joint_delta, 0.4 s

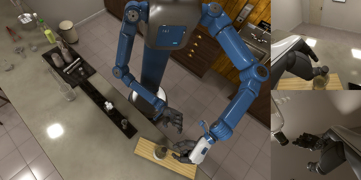R joints 17 15 -52 90 -122 -43 15, 750 6 288, 66 -29 69, 43 90 -3, 39, tips 21 25 177, 21 108 179, 9 61 105, -14 57 94, -30 55 84. L joints 73 33 -79 79 89 -38 38, 885 3 308, -16 -62 -77, -97 24 0, 10, tips 21 -44 177, 22 -89 178, 9 -62 106, -14 -57 93, -30 -56 85. Torso joints 783. Camera 1012 -256 1267, -48 2 -88, 0 100 3

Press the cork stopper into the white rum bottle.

R501500500498500498502499i500500500m500500500r500500499l500500500 L455522576463625483378516t500511500i500490500m500500500r500500500l500500500
